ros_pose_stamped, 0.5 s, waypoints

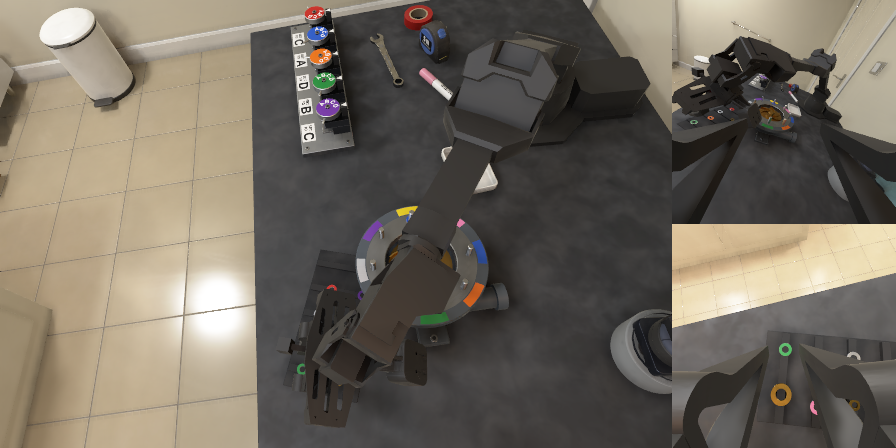R 467 6 857, 48 -7 -88, -10 -99 2, 28. L 274 158 1019, 4 -98 -21, -93 -12 34, 66. Camera 357 120 1438, 10 -49 -87, -99 2 -12
right_pose: {position: {x: 0.4672, y: 0.0056, z: 0.8569}, orientation: {x: 0.967, y: -0.049, z: 0.248, w: 0.021}}
right_gripper: {position: 0.0277}
left_pose: {position: {x: 0.2742, y: 0.1583, z: 1.0186}, orientation: {x: 0.649, y: -0.430, z: 0.370, w: 0.507}}
left_gripper: {position: 0.0660}

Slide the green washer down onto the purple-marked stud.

right_pose: {position: {x: 0.4709, y: 0.0062, z: 0.8155}, orientation: {x: 0.967, y: -0.054, z: 0.250, w: 0.019}}
right_gripper: {position: 0.0274}
left_pose: {position: {x: 0.2742, y: 0.1583, z: 1.0186}, orientation: {x: 0.649, y: -0.431, z: 0.370, w: 0.506}}
